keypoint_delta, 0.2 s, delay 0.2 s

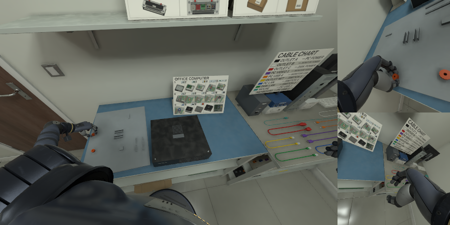R 513 356 108, 0 100 0, 36 0 93, 36, tips 15 21 124, 24 72 125, 6 72 125, -10 40 66, -21 39 59. L -537 706 399, 0 100 0, -66 0 -76, 13, tips 15 -32 124, 24 -60 125, 6 -61 125, -10 -40 66, -21 -39 59. Base. Camera 727, 0 76 65, 100 0 0

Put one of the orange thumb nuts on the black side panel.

R500500500t500500500m500501501r500500499l500500500 L505489501509500510492500490t502478491i498511496m500511495r500500496l501499496 B500500500
